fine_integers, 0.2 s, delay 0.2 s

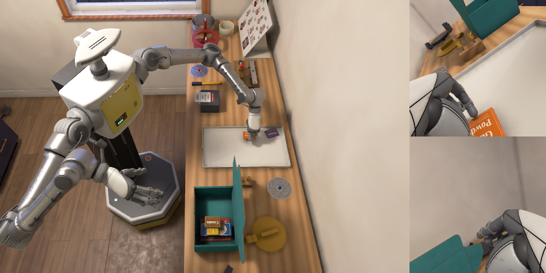R 493 -269 1333, 44 65 -62, 87 -47 14, 104, tips 9 -10 133, 25 112 135, 7 113 135, -11 113 131. L 616 357 892, -3 -2 -100, -52 85 0, 26, tips 15 -20 122, 17 -77 124, 7 -47 72, -11 -45 63. Base. Camera 841 -523 2194, -28 48 -83, 87 50 0
49293,-26947,133254,-21477,-13876,-11465,10370,876,-994,13308,2490,11223,13492,653,11267,13535,-1139,11307,13135,61602,35712,89182,8388,-29939,213,2636,1457,-1958,12247,1709,-7697,12394,671,-4730,7154,-1104,-4478,6321,0,0,0

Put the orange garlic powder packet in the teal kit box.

49218,-26973,133274,-21473,-13881,-11482,10370,877,-993,13308,2491,11221,13493,655,11266,13535,-1140,11305,13136,59603,30085,94718,8143,-30405,405,1169,1456,-2756,12050,1827,-6811,12139,671,-4830,6791,-1104,-4562,6100,-3,-1,2
